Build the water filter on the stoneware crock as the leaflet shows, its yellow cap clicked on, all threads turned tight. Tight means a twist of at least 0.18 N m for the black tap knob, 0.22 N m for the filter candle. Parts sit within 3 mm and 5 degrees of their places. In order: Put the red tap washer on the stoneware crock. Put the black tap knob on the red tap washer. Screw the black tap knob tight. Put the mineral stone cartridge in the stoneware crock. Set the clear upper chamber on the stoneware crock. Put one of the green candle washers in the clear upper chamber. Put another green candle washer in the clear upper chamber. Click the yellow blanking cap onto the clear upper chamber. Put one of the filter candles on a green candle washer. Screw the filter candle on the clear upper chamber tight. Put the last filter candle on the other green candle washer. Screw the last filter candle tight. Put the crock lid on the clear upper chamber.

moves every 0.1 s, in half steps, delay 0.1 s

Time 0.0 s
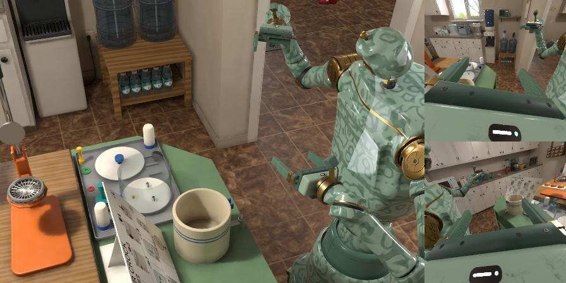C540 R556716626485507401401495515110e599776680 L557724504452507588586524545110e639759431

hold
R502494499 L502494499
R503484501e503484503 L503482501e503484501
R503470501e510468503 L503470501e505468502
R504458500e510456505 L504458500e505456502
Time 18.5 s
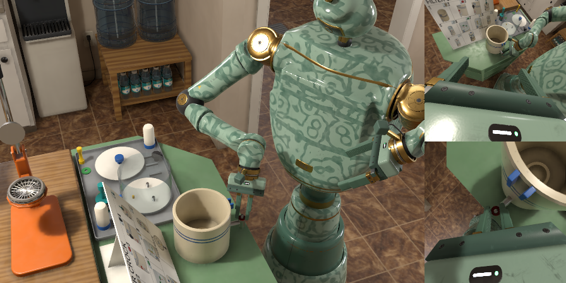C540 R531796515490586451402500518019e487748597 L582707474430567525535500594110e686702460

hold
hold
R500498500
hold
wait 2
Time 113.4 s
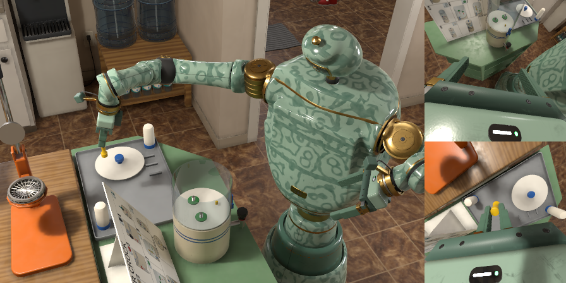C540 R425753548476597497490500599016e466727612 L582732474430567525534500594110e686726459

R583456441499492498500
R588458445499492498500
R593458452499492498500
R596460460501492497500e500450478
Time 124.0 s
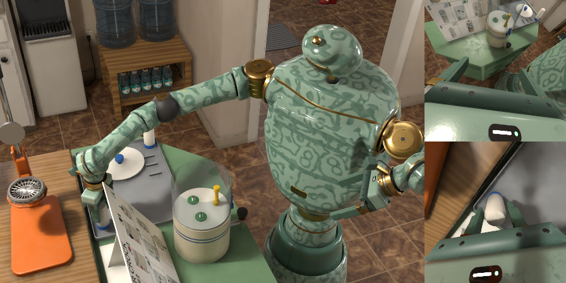C540 R423800519500600500527500596051e469736574 L582732474430567525534500594110e686726459

R501498502498500501460
R501500502500500500460
R500500500500500500490
R500500500500500500490
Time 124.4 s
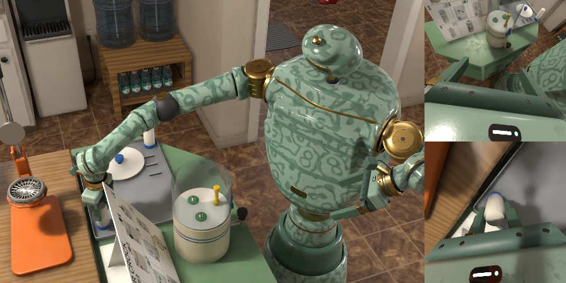C540 R423800519500600499527501596039e469736575 L582732474430567525534500594110e686726459

R501500502500500500490
hold
hold
hold
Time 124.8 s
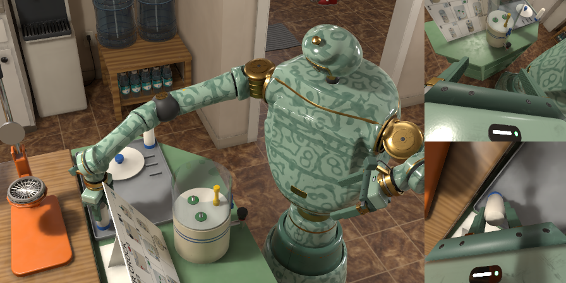C540 R423800519500600499527501596039e469736575 L582732474430567525534500594110e686726459

hold
R500476500
R500450500
R502420499
R504400499
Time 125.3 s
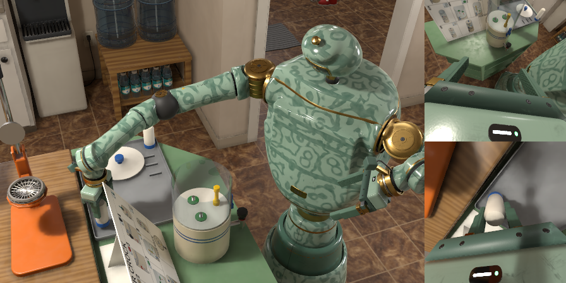C540 R422795519499600499527501596039e468734576 L582732474430567525534500594110e686726459

R502392499
R500392500e500444494
R504392499501498497500e505440490
R510392498499494498500
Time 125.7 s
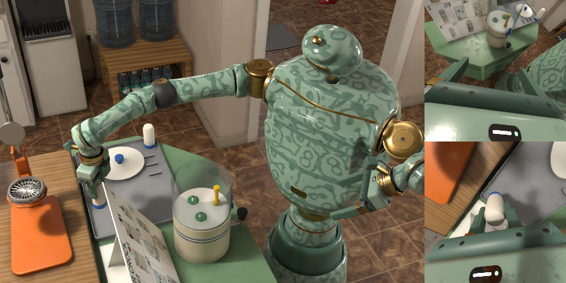C540 R423772519499600500527501596039e467724577 L582732474430567526534500594110e686726459

R524396495500484500500
R539400490500472500500
R558416485502456499500
R578432479502442499500
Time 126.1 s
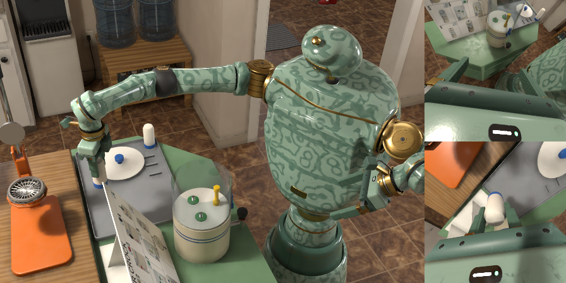C540 R427750518499600499514501599039e468713576 L582732474430567525534500594110e686727459

R590450477499432498500
R595462475499428498500
R599468473501426497500e504478500
R601472473501424497500e509472496
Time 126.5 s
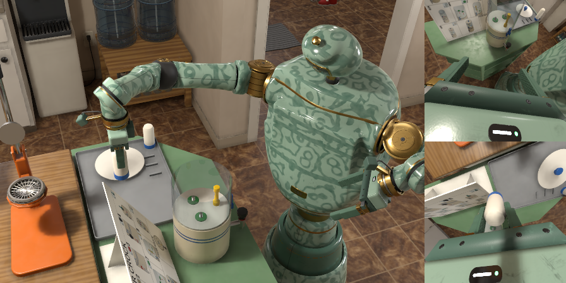C540 R446738513499600499466500594039e468708578 L582732474430567526534500594110e686727459

R603472474501422497500e511466489
R603472474501424497500e513468484
R601472473499424498500e515470477
R599474473499424498500e517472477
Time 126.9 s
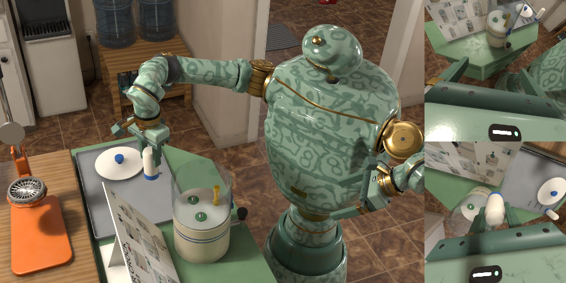C540 R468732508499600500420499560039e470702576 L582732474430567526534500594110e686726459

R592486478499424498500e514486469
R580502481500424500500e510500470
R565522484500424500500e504514477
R549540488501426497500
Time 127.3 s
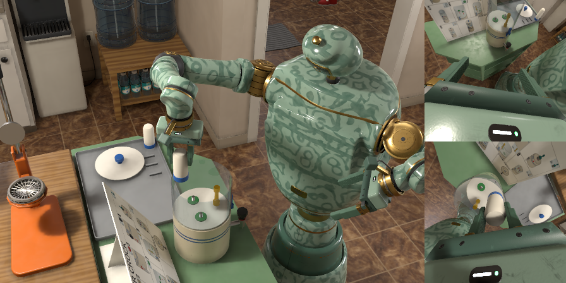C540 R488730503499600500400499506039e473698570 L582732474430567525534500594110e686726459

R533560492501426497500
R522574496499428498500e489562489
R510568498499442498500
R503552501500458500500
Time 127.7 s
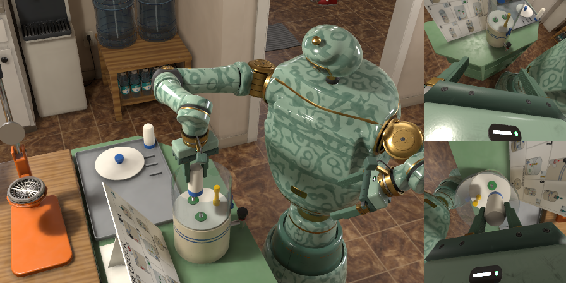C540 R496742501500600500413500451039e472709566 L582732474430567525534500594110e686727459

R503530501500478500500
hold
hold
hold
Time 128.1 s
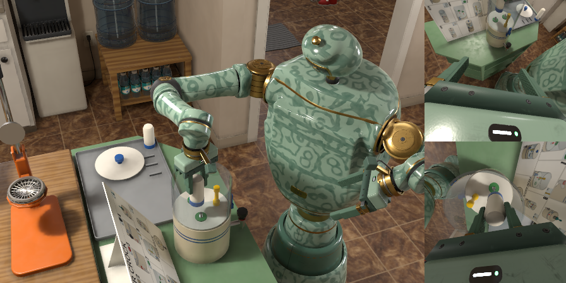C540 R496750501500600500424500435039e471716566 L582732474430567525534500594110e686726459

R501498502500500500500
hold
hold
R501496502
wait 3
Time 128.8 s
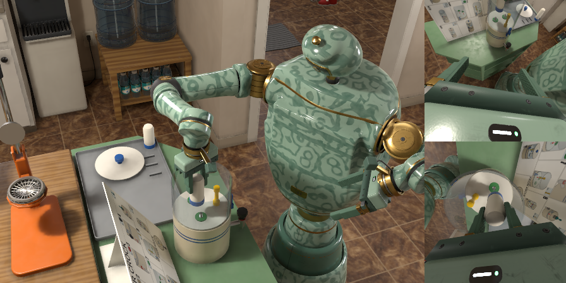C540 R496749501500600500424500435039e471716566 L582732474430567525534500594110e686726459

R509514490
R518530478
R515532482
R508526493
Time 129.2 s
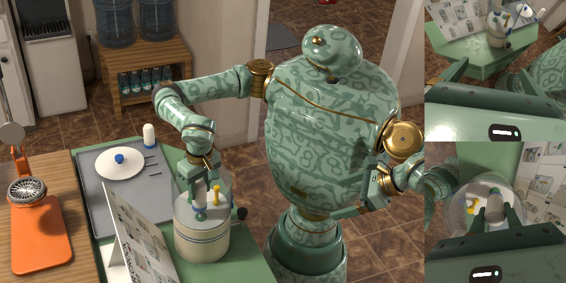C540 R499754498501600500424501435039e472718563 L582732474430567525534500594110e686726459

R504514500
hold
hold
R500498500
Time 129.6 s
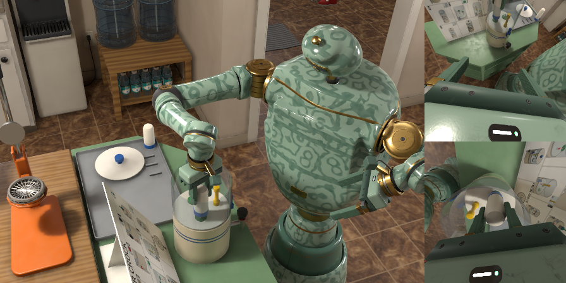C540 R499757497501600500424500435039e472721562 L582732474430567525534500594110e686726459

hold
hold
R500500500
R500506500501500502500
R501510502
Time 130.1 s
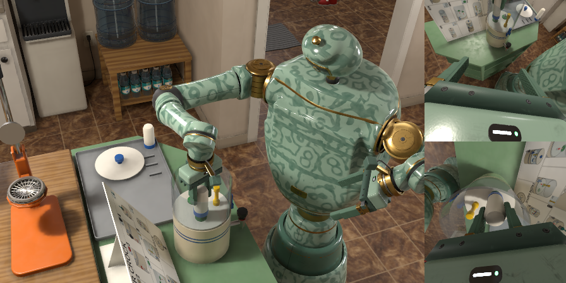C540 R499757497500600500424500435039e472721562 L582732474430567525534500594110e686726459

R501510502
R501510502
R500508500
R500506500
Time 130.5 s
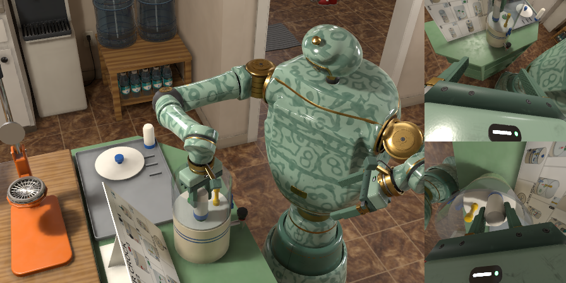C540 R499760497500600500424500435039e472723562 L582732474430567525534500594110e686726459

R501506502
R501508502
R500498500500500500500
R500498500501500502500
hold
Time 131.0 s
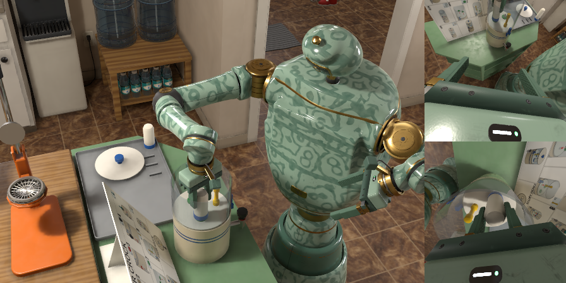C540 R499760497501600499424500435039e472724562 L582732474430567525534500594110e686726459

hold
hold
hold
R501500502501542502500
R501502502501586504500
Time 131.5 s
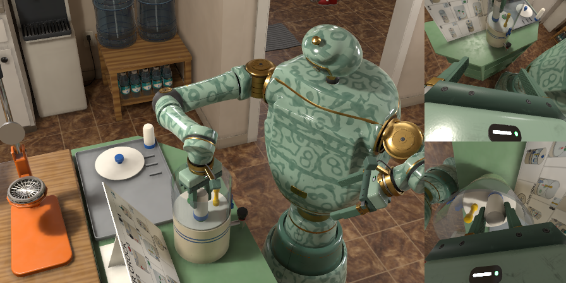C540 R499760497500600499421500438039e472724562 L582732474430567525534500594110e686726459

R501502502503600501500
R501502502503600501500
R498500501503598501500
R498500501503600501500
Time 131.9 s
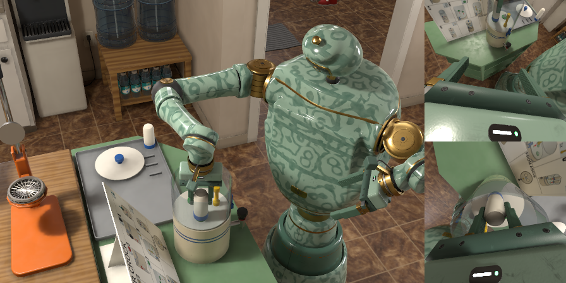C540 R500760497500600500400500510039e472717564 L582732474430566525534500594110e686726459

R498500501503600501500
R498500501502600499500
R498500501502600499500
R498500501502600499500
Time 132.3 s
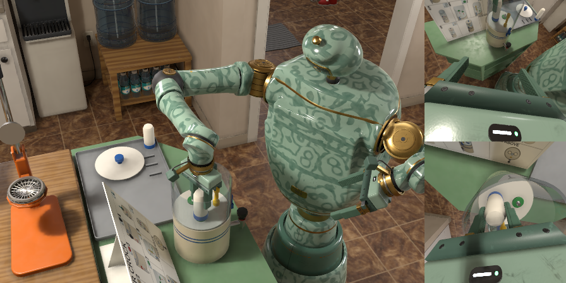C540 R500760497500600500436500577039e472709565 L582732474430566525534500594110e686726459

R498500501500600500500
R498500501499600498500
R498500501499600498500
R498500501499602498500
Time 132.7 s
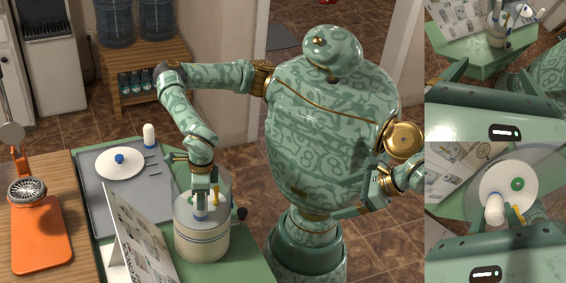C540 R500760497500600500508500600039e474702566 L582732474430566525534500594110e686726459

R498498501499600498500
R498498501499598498500
R500498500497600499500e513464506
R501498502497600499500
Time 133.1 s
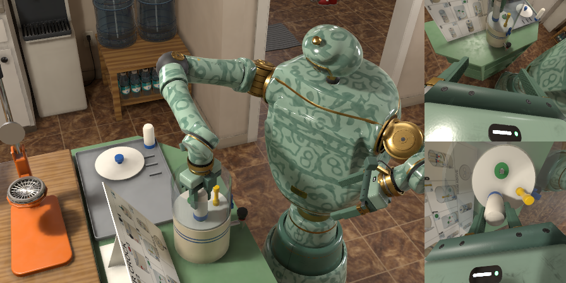C540 R499761497500600500576500566039e476695566 L582732474430566525534500594110e686727459

R500498500497600499500
R500498500497600499500
R500498500497600499500e511478502
R500498500497600499500e503492503
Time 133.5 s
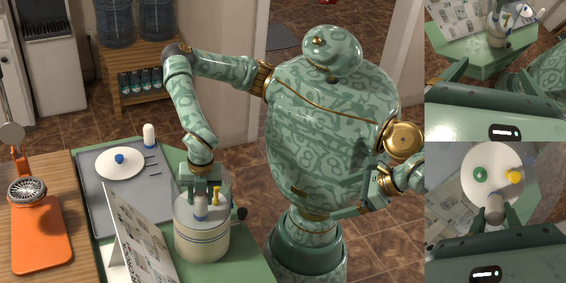C540 R499761497500600500600500494039e480687566 L582732474430566525534500594110e686727459

R500498500497600499500e499500503
R500498500497600499500e499498503
R502498499496600500500e497502503
R502498499496592500500e497502503
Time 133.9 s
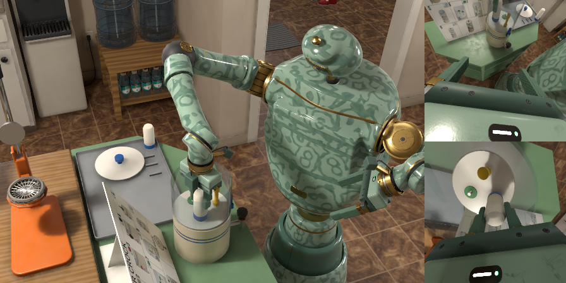C540 R499761497500600500567500426039e481686565 L582732474430567525534500594110e686726459

R500498500497556499500
R500498500496520500500
hold
hold
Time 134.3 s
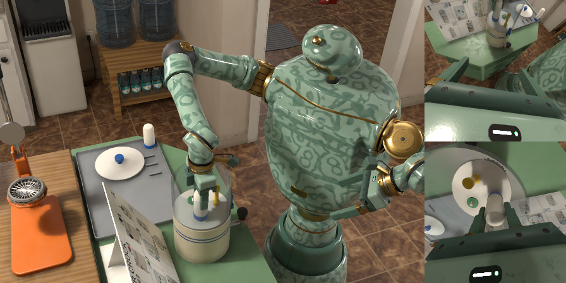C540 R499761497500600499537500407039e481686566 L582732474430567525534500594110e686726459

hold
hold
R499500498
hold
hold
R499500498498500501510
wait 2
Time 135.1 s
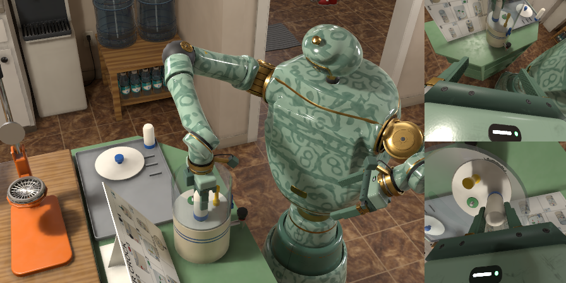C540 R499761497500600500537500407039e481686565 L582732474430567525534500594110e686726459

hold
R500500500499494498500
R500500500500456500500
R500498500498416501500
